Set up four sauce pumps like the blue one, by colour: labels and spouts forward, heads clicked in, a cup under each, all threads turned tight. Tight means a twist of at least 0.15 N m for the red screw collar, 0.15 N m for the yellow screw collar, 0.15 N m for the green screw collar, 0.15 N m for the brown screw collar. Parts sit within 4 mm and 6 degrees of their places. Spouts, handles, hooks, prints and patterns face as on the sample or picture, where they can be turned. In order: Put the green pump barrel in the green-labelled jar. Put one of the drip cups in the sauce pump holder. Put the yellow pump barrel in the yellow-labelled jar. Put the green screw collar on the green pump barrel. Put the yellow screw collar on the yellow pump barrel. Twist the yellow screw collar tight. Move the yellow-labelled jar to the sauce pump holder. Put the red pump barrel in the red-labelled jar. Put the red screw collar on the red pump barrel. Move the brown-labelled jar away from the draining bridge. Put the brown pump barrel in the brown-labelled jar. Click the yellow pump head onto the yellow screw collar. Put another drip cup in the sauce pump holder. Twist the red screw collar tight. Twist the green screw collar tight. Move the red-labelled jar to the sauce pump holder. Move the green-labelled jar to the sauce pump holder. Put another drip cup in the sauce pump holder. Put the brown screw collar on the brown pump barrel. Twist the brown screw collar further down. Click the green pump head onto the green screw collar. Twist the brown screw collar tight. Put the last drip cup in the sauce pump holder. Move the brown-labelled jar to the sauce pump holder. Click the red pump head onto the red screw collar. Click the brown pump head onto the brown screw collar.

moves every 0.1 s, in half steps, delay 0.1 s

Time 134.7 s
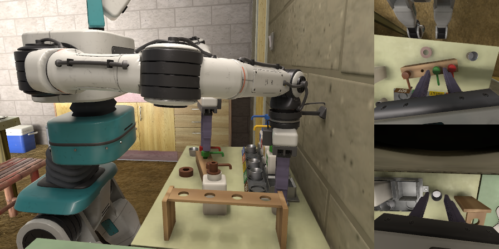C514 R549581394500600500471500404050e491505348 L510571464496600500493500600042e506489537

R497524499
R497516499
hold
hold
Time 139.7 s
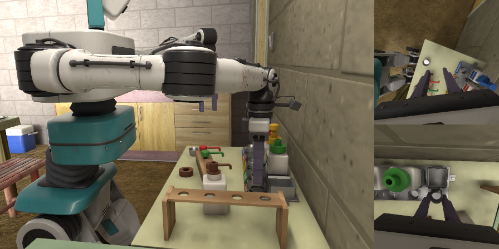C514 R543580420500600500471500404035e497505361 L516547503500600500594500533042e480487570

R500520500
R500524500
R500522500500500500512
R500514500
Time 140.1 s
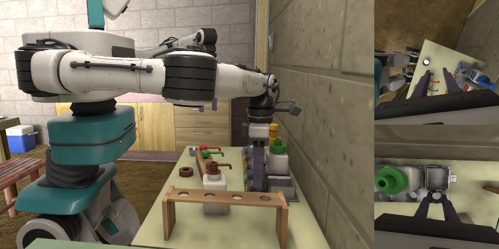C514 R543585420500600500471500404035e497507361 L516547503500600500594500533042e480487570

hold
hold
hold
hold
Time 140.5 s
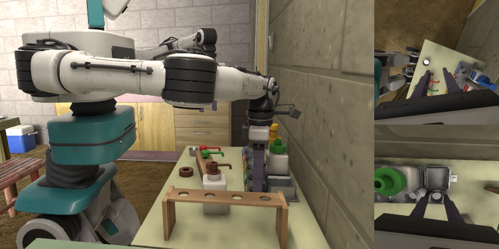C514 R543586420500600500471500404047e497508361 L516547503500600500594500533042e480487570

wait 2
R499472503
R492444507500496500513
R470436520500484500500
R450442534500470500500e499464498 Le500500500
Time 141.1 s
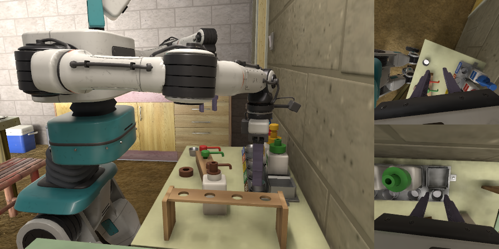C514 R542580421500600500472500404047e497505361 L516547503500600500594500533042e480487570

R433458548500464500500
R423476555500462500500
R419486556501462502500
R419486556501462502500
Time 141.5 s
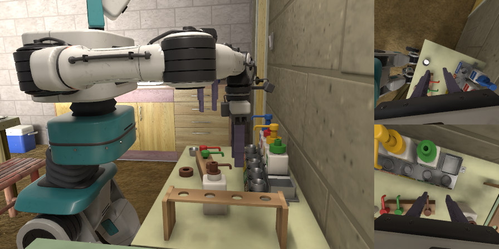C514 R528570430501600500498500400060e498500362 L516547503500600500594500533042e480487570

R419486556501462502500e510490532
R419488556501464502500e510486541
R419498556500464500500
R422512553500462500500
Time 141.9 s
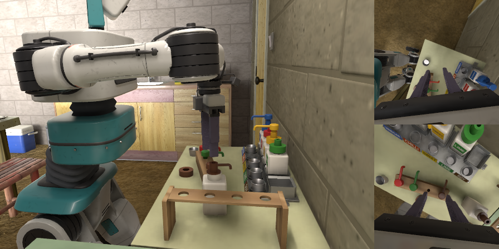C514 R510567443500600500526500404060e500498368 L516547503500600500594500533042e480488570

R434540545501462502500
R450566534501464502500
R472568519501464502500
R490556507501466502500
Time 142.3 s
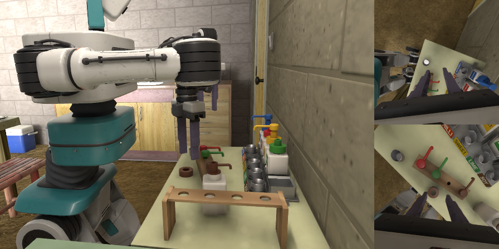C514 R495575453500600500553500415060e502502378 L516547503500600500594500533042e480488569

R497532503500478500500
hold
hold
hold
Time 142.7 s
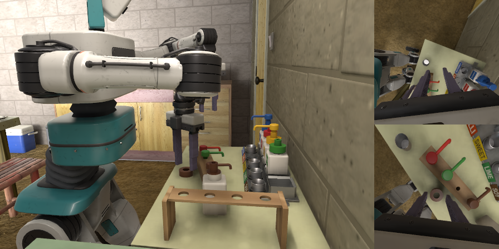C514 R494583454500600499567500425060e502507380 L516547503500600500594500533042e480488569

hold
hold
R500512500
R500524500
R498528501
